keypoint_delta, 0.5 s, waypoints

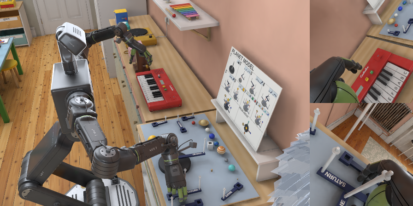R 48 998 851, 0 100 0, 23 0 -97, 45, tips 15 16 124, 23 78 125, 6 74 125, -10 40 62, -21 39 57. L -128 777 1644, 0 100 0, -98 0 21, 96, tips 15 12 123, 24 -105 124, 6 -106 125, -10 -40 66, -22 -39 60. Base. Camera 1802, -3 54 84, 100 5 0

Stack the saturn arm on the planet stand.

R494479498501500496499500505t500503501i500497501m500501500r500501505l501501503 L500500500t500500500i499500500m500500500r500500501l500500500
